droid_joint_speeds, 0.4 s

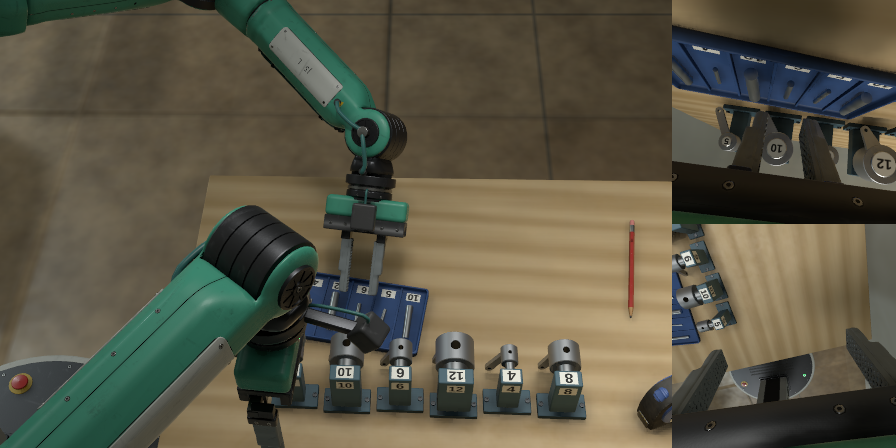R joints 105 39 -92 95 -78 97 -124, 607 -194 321, 0 0 -100, 0 -100 0, 110. L joints 68 42 -88 83 -55 51 -74, 632 122 53, -4 -76 -64, 100 -5 -1, 30. Torso joints 640. Camera 761 -628 1137, -13 61 -78, 99 14 -5

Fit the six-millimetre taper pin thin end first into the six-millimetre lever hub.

[0.00, 0.00, 0.00, 0.00, 0.00, 0.00, 0.00, 0.00, -0.10, -0.05, 0.01, -0.10, -0.01, -0.03, -0.09, 0.90, 0.000]
